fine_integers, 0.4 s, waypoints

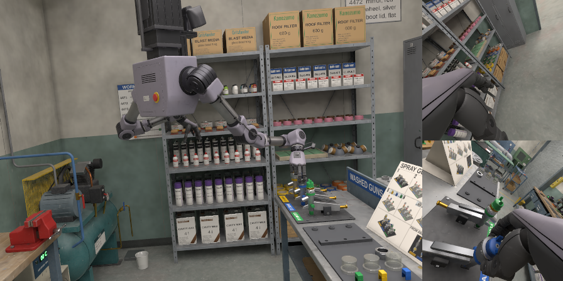R 490 -381 144, 0 1 -100, -80 -60 0, 38, tips 15 19 124, 23 73 125, 5 71 125, -12 42 56, -28 40 51. L 400 362 323, 0 0 -100, -100 0 0, 96, tips 15 12 123, 26 -105 124, 5 -106 125, -16 -106 122, -40 -102 103. Base. Camera -892 -1358 583, 64 76 -13, 76 -65 -8
48954,-38055,14379,-27995,14089,65,3838,1455,1886,12422,2283,7300,12495,500,7149,12544,-1170,4206,5598,-2762,3955,5096,40047,36241,32286,-22212,22214,6,9600,1502,1197,12309,2592,-10542,12444,500,-10619,12530,-1611,-10633,12168,-3972,-10202,10318,0,0,0

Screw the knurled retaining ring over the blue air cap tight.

49123,-38293,14382,-29407,10923,37,4110,1436,1690,12424,2286,7432,12499,500,7249,12544,-1170,4106,5598,-2762,3855,5096,40070,36186,32295,-22209,22216,2,9600,1502,1196,12310,2592,-10541,12444,500,-10617,12530,-1612,-10633,12169,-3972,-10202,10319,-10,-8,0
